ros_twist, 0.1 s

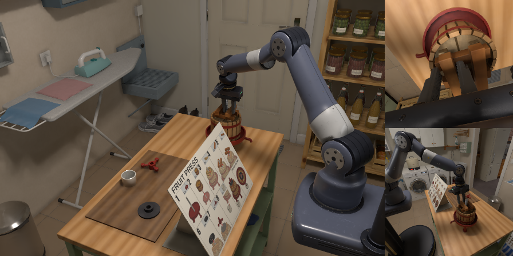R 532 -338 217, 0 -18 -98, 100 -5 1, 29. Base. Camera 127 928 942, 36 -77 -52, -91 -40 -3

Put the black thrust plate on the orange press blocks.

twist: {linear: {x: 0.023, y: 0.086, z: 0.078}, angular: {x: 0.06, y: 0.07, z: -0.09}}
gripper: {position: 0.029}
cmd_vel: {linear: {x: 0.000, y: 0.000}, angular: {z: 0.00}}
